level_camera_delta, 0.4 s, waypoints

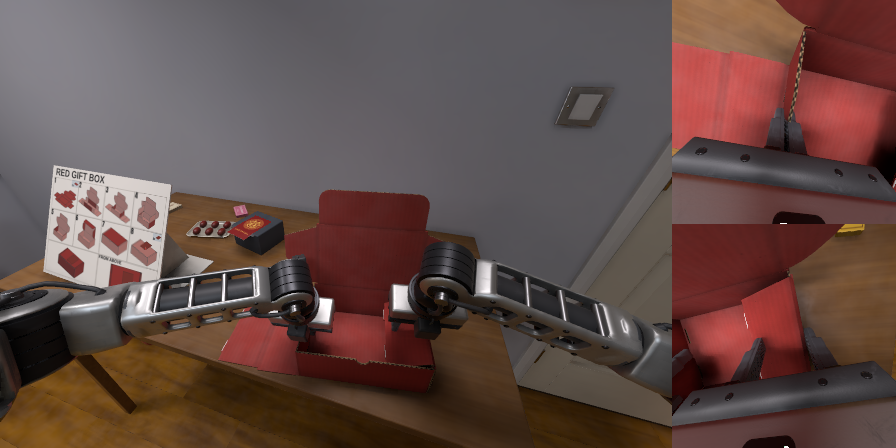R 146 417 303, 3 95 31, 99 1 -13, 55. L -54 465 332, 5 94 33, 99 0 -15, 3. Base. Head -2 32. Camera 495, 0 53 85, 100 0 0

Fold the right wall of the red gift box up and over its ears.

R514549503498501498479 L500513499493499501497 B500500500
